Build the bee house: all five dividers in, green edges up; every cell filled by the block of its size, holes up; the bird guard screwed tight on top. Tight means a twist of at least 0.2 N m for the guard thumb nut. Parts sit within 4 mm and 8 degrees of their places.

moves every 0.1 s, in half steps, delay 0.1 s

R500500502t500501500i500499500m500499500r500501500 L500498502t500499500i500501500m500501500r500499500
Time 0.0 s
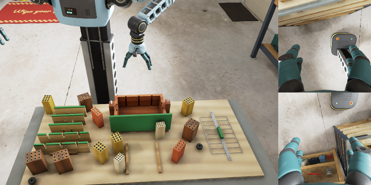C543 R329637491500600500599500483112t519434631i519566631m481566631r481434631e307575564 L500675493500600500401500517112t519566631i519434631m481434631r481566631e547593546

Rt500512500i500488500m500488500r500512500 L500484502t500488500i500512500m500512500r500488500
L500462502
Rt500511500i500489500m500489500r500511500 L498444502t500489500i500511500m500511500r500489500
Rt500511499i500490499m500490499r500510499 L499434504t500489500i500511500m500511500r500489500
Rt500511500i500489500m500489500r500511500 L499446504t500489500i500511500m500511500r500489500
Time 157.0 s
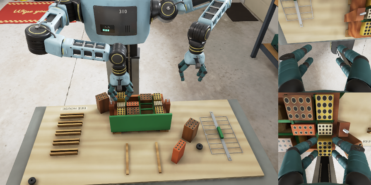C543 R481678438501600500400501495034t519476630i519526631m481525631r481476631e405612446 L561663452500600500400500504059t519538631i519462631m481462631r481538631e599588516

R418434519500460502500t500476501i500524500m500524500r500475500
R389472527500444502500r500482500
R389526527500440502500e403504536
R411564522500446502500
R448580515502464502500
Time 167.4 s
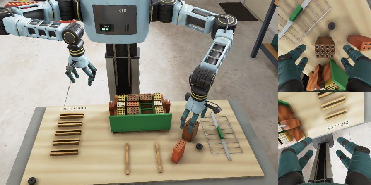C543 R439662446501600499403501526059t519462631i519538631m481537631r481463631e366603469 L556680401500600499437499423087t519552631i519448631m481449631r481551631e590613469

hold
L498500502t500499500i500501500m500501500
L498514502t500488500i500512500m500512500r500489500
L500528502
L500530500t500488500i500511500m500511500r500489500
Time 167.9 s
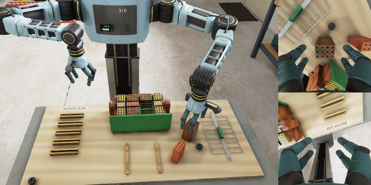C543 R439662446501600500403501526059t519462631i519538631m481537631r481463631e365603469 L556681401500600499437499423086t519551631i519449631m481449631r481551631e590613469

L500522500t500489500i500511500m500511500r500489500
Lt500495500i500505500m500505500r500491500
Lt500495500i500505500m500505500r500495500
Lt500499500i500502500m500502500r500499500
Lt500493499i500510499m500510499r500491499
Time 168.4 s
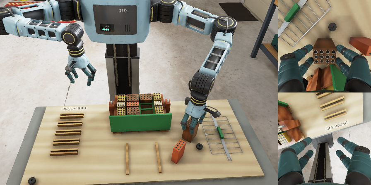C543 R439662446500600500403501526059t519462631i519538631m481537631r481463631e365603469 L556686400500600499437499423054t519534631i519464631m481464631r481535632e589615468

Lt500486497i500520496m500520496r500481496
L500492502t500483496i500525494m500525494r500476494
L500478502t500488498i500519496m500519496r500482496
L498456502t500492499i500514498m500513498r500488498
L496428503500506500500t500494499i500509498m500509498r500492498
L493402506502514500500t500496500i500507499m500506499r500495499
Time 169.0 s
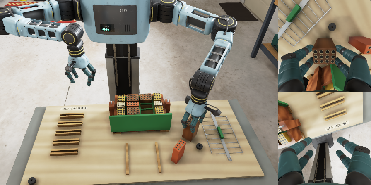C543 R439662446500600500403501526059t519462631i519538631m481537631r481463631e365603469 L556683400500600499436499423049t519532631i519467631m481467631r481532631e590614469

L482380510504528499500t500497500i500505499m500504499r500497499
L466368513504540499500t500498500i500504500r500497500e489456488
Re504494499 L439374523506548499500t500497499i500505499
L414390530506554499500t500495499i500507499m500507499r500494499
L388420539508558498500t500494499i500509499m500508499r500492499
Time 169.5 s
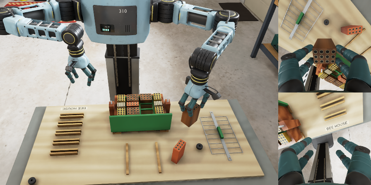C543 R439662446500600500403500526059t519462631i519538631m481537631r481463631e365604469 L553662402500600500424500435050t519533631i519466631m481466631r481533631e590606469

L370452545508558498500m500509499r500491499
L361482549508558498500r500492499
L359502549508554498500m500508499r500493499
L371524547506548499500
L388542541504540499500t500495500i500507499m500507499r500494499
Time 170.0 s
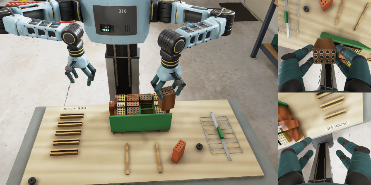C543 R439662446500600500403501526059t519462631i519538631m481537631r481463631e366603469 L525649411503600505403505475050t519532631i519466631m481467631r481533631e581602459

L424554530504528499500m500506499
L458556517502518502500
L483540508t500496499i500506499r500495499
L495522505500504502500
Lm500505499
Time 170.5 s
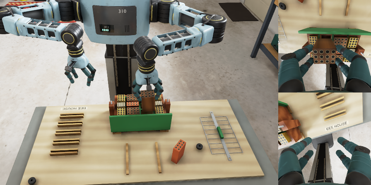C543 R439662446501600500403501526059t519462631i519538631m481537631r481463631e366603469 L510659417506600507400506495050t519532631i519466631m481467631r481533631e573605452

L501500504i500507499m500506499
Lt500494499i500508499m500508499r500493499
L500500502i500509498r500492499
L500508500498500500500
L500518500498502500500i500509499
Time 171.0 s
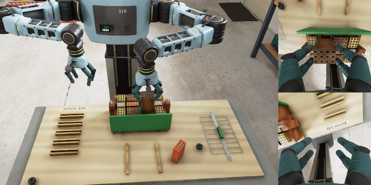C543 R439662446501600500403501526059t519462631i519538631m481537631r481463631e366603469 L510660417505600507400506496050t519532631i519467631m481467631r481533631e573605452

L500524500i500508499r500493499
L500524502498502500500
L500520502
L498514502
L498508500498500500500
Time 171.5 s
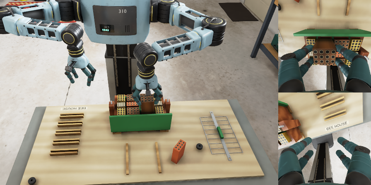C543 R439662446501600500403501526059t519462631i519538631m481537631r481463631e366603469 L510665416505600505400505497050t519532631i519466631m481467631r481533631e573607452

L498504500496500501500
L500506502493500504500
L504508507491500506500t500495499m500507499r500494499
L506514511491500508500
L509518513491500508500
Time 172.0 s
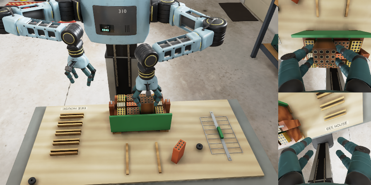C543 R439662446501600500403501526059t519462631i519538631m481537631r481463631e366603469 L510667417503600501400503497050t519532631i519466631m481467631r481533631e574608453

L506532509t500495500r500493499
L503542505i500509499m500508499e507512503
L501546504t500494500e498512498
L498540502
L498532502t500495499i500508499
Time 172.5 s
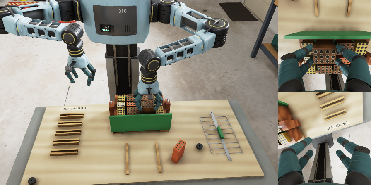C543 R439662446500600500403501526059t519462631i519538631m481537631r481463631e366603469 L510674418500600498400500497050t519532631i519467631m481467631r481533631e577611455

L500524502m500507499r500494499
Li500507499m500506499
L500504502
hold
hold
Lt500498500i500504500m500504500r500497500
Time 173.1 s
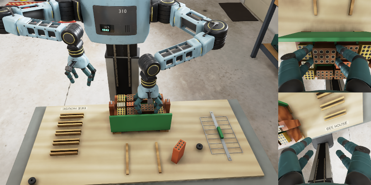C543 R439662446500600500403501526059t519462631i519538631m481537631r481463631e366603469 L510679418500600498400500497050t519532631i519466631m481467631r481533631e577613455

L500490502500498500500t500501500i500501500m500501500r500501500
L502466500500492500500t500502500i500498500m500498500r500502500
L507444494500482500500t500504500i500496500m500496500r500504500
L521438471500452500500i500496500m500496500
L536450448500422500500t500503500i500498500
L547468431500398500500i500499500
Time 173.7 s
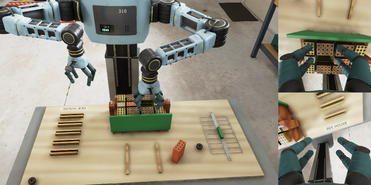C543 R439662446501600500403501526059t519462631i519538631m481537631r481463631e366603469 L512672416500600498401500486057t519536631i519463631m481464631r481536631e577610456

L551486428500390500500r500501500
L549494431500388500500e491492494
L548498435500390500500
R499498504 L546498436500390500500
L544498438500390500500
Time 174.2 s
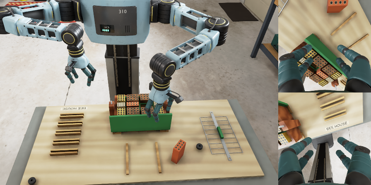C543 R439662446500600500403501526059t519462631i519538631m481537631r481463631e366603469 L521668402500600500435500424059t519537631i519463631m481462631r481537631e576608455

L544500438498388500500
L546500436498388498500
L548502433498388498500
L547506431498390500500
L546526434498390500500
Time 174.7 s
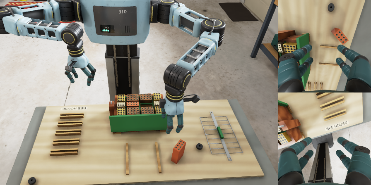C543 R439662446500600499403501526059t519462631i519538631m481537631r481463631e365603469 L532668386500600500521500402059t519537631i519463631m481462631r481538631e572609452

L543546440498396500500
L530564459498424498500
L516566480498456498500
L505548495
hold
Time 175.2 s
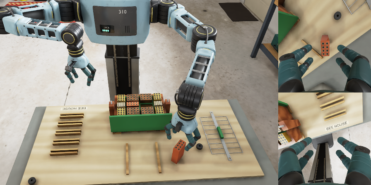C543 R439662446500600499403501526059t519462631i519538631m481537631r481463631e365603469 L539676375499600501576501435059t519537631i519462631m481462631r481538631e564614447

hold
L499502504
hold
hold
hold
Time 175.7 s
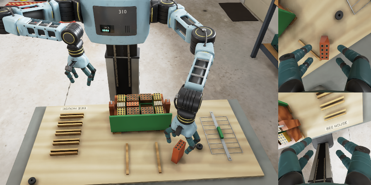C543 R439662446500600499403501526059t519462631i519538631m481537631r481463631e365603469 L540681374500600500578500438059t519537631i519462631m481462631r481538631e563615447

L501514504t500488500i500512500m500512500r500488500
L499528504
L499530504t500488500i500512500m500512500r500488500
L498522502t500489500i500512500m500512500r500488500
Lt500496500i500507499m500506499r500494499
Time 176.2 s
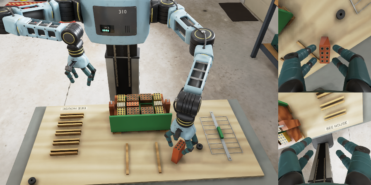C543 R439662446500600500403501526059t519462631i519538631m481537631r481463631e365603469 L540685374500600500578500438035t519525631i519474631m481474631r481526631e563617447

Lt500487496i500521493m500521493r500479493
Lt500497499i500505499m500505499r500495499
Lt500488496i500517494m500517494r500483494
L501496504t500481493i500527488m500527488r500473488
L501492504t500481492i500529486m500528486r500471486
L501474504t500483493i500527487m500526488r500474488
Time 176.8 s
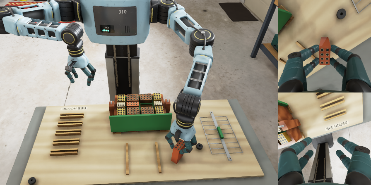C543 R439662446500600500403501526059t519462631i519538631m481537631r481463631e365603469 L540686374500600500578500438020t519518630i519482630m481482630r481518630e563618447

L499452504500502500500t500485494i500524489m500524489r500476489
L495422507502510500500t500486495i500523490m500522491r500478491
L493396514502520502500t500487495i500522491m500521491r500479491
L482376532504532501500i500521491m500520491r500480491
L468370553507542503500i500520492m500520492r500481492
